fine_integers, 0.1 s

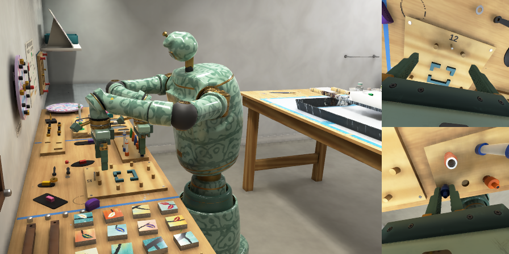R 372 106 41, 0 1 -100, -7 -100 -1, 18. L 568 281 89, 0 0 -100, 0 -100 0, 110. Base. Camera 753 1453 557, -39 -88 -28, -92 40 3
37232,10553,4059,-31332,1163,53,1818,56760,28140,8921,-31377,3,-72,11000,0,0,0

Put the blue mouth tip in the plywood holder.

37272,10471,5306,-31329,1168,43,0,56759,28122,8929,-31375,2,-72,11000,15,-13,0
